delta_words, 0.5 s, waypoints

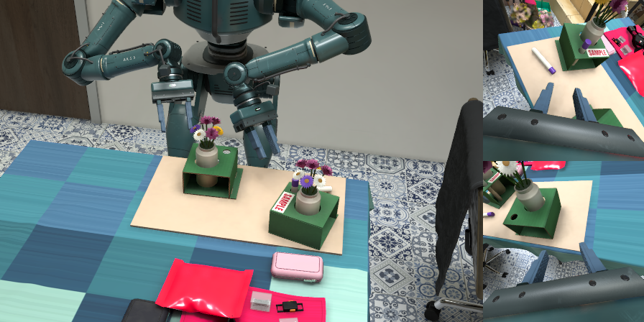R -151 884 1359, 15 71 -69, -98 0 -21, 60. L 90 870 1232, 40 70 -59, -75 -12 -65, 38. Camera 962, 2 59 81, 100 -3 0

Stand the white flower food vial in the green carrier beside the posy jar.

R down 1 away 1 L right 48 down 31 near 37 tipaway 8 ccw 34 tipleft 5 close 4
